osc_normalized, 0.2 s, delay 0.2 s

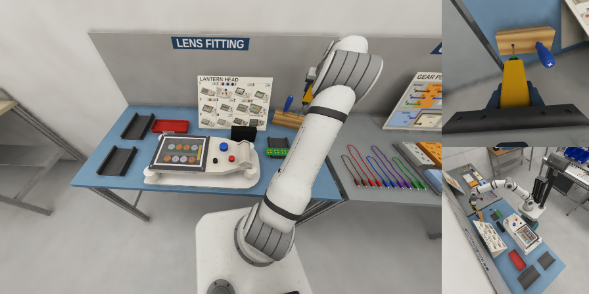R 644 -431 230, 36 -20 -91, 49 87 0, 42. Base. Head -8 51. Camera -1 139 641, 62 -9 -78, -14 -99 0

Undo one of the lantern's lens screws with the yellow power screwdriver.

[0.257, 0.111, 0.149, -0.017, -0.051, 0.099, 0.42, 0.000, 0.000, 0.000, 0.000, 0.000]
